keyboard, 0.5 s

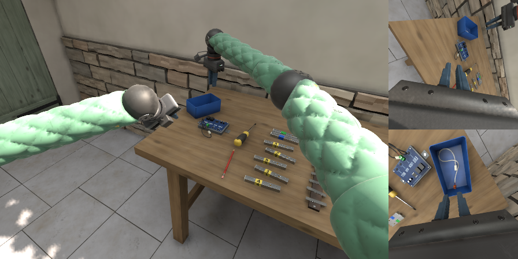R 93 419 1017, -1 100 1, -52 -1 86, 20. L -74 379 617, 27 64 72, 80 -57 20, 13. Camera 576, 0 57 82, 100 0 0

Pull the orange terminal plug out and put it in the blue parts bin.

R> a10 r59 s8 z30
